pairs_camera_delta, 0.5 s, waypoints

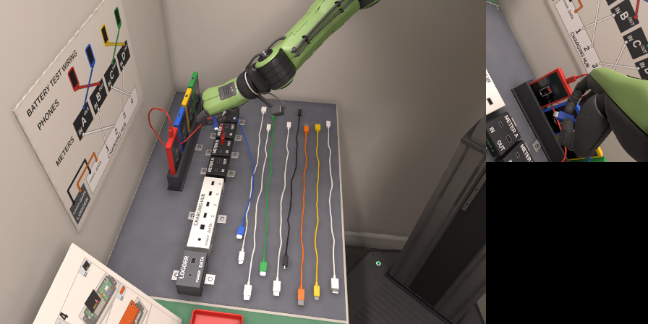R -73 -98 991, -23 39 89, -95 10 -29, 1, tips 16 35 106, 20 57 109, 7 45 62, -10 43 55. Base. Camera 824, 0 -69 -73

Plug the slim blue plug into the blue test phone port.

position x=-45 y=-10 z=-5 rotation rx=+12.6 ry=-24.6 rz=-17.3 grip=-1 thumb thumb_x=+4 thumb_y=+18 thumb_z=-11 index index_x=+3 index_y=-18 index_z=-13 middle middle_x=+0 middle_y=+0 middle_z=+0 ring ring_x=+0 ring_y=+0 ring_z=+0 | base forward=+0 left=+0 turn_left=+0.0
